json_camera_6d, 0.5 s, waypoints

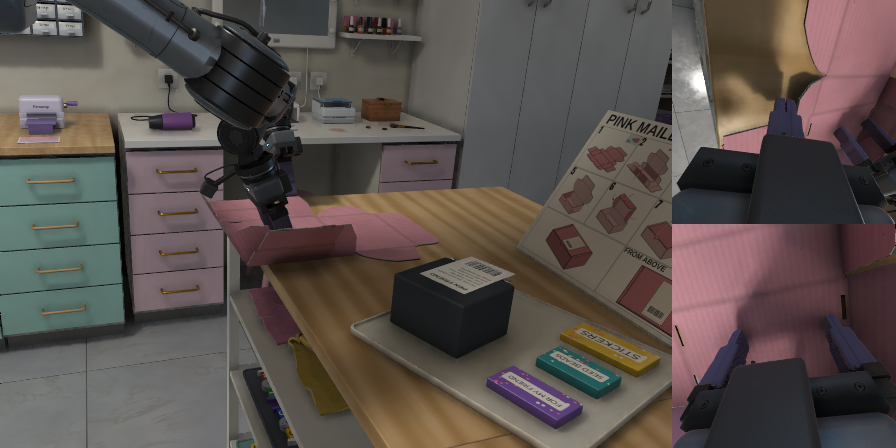R -99 22 1115, 27 86 44, 38 33 -87, 93. L -100 -70 1328, 22 97 -11, 31 -17 -94, 0. Base. Camera 1276, 6 -94 -33
{"right": {"position": [-0.099, 0.022, 1.115], "rotation": [0.887, -0.398, 0.233, 0.375, 0.329, -0.866], "gripper": 0.093}, "left": {"position": [-0.100, -0.070, 1.328], "rotation": [0.925, -0.174, 0.338, 0.309, -0.172, -0.935], "gripper": 0.000}, "base": [0.000, 0.000, 0.000]}

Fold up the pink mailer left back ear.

{"right": {"position": [-0.103, 0.032, 1.117], "rotation": [0.889, -0.392, 0.236, 0.375, 0.328, -0.867], "gripper": 0.094}, "left": {"position": [-0.091, -0.062, 1.303], "rotation": [0.922, -0.209, 0.326, 0.267, -0.265, -0.927], "gripper": 0.005}, "base": [0.000, 0.000, 0.000]}
